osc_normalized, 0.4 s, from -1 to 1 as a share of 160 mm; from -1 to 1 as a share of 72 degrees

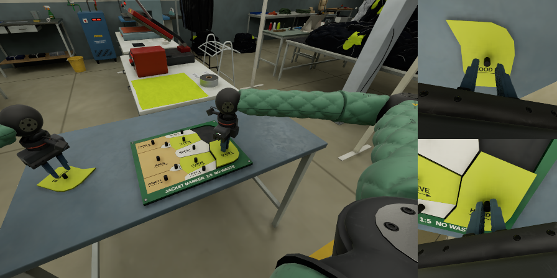R 585 -372 32, 0 0 -100, 47 -88 0, 12. L 755 199 40, 0 0 -100, -57 82 0, 30. Base. Camera 136 -44 529, 67 -38 -63, -49 -87 0

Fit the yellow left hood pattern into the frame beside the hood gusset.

[0.000, 0.008, -0.031, 0.000, 0.000, 0.000, 1.00, 0.001, -0.002, -0.083, 0.000, 0.000, 0.000, 0.46, 0.000, 0.000, 0.000]
